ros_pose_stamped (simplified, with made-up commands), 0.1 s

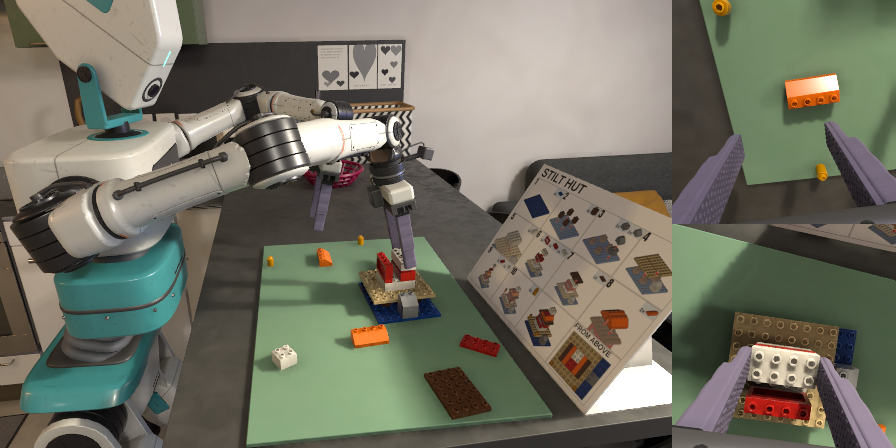R 594 -30 1005, 21 1 -98, 7 -100 0, 62. L 434 201 1006, -21 0 -98, 1 -100 0, 79. Base. Camera 353 -867 1415, 11 92 -37, 99 -13 -2
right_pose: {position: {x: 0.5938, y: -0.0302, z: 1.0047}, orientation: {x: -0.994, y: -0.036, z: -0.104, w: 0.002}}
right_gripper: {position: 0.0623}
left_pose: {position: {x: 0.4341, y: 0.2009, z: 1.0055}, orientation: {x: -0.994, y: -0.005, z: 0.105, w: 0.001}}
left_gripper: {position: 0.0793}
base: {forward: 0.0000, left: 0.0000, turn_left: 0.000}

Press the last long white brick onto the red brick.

right_pose: {position: {x: 0.5931, y: -0.0302, z: 1.0029}, orientation: {x: -0.994, y: -0.034, z: -0.104, w: 0.001}}
right_gripper: {position: 0.0525}
left_pose: {position: {x: 0.4340, y: 0.2012, z: 1.0054}, orientation: {x: -0.994, y: -0.005, z: 0.105, w: 0.001}}
base: {forward: 0.0001, left: 0.0000, turn_left: 0.000}
